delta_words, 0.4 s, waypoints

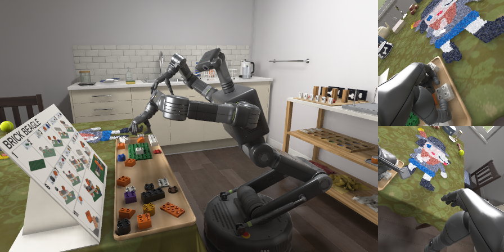R -162 197 1430, 0 100 0, -99 0 -13, 96, tips 15 -12 123, 21 106 124, 4 106 125, -13 107 122, -28 104 102. L -262 380 1189, 1 100 0, 96 0 27, 21, tips 17 -22 106, 17 -72 108, 6 -44 74, -10 -40 66, -22 -39 59. Base. Camera 403, 0 27 96, 100 2 0

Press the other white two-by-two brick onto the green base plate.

R right 0 tipaway 0 L down 3 near 1 open 1t500500500i500500500m500501500r500500500l500500500 B500500500
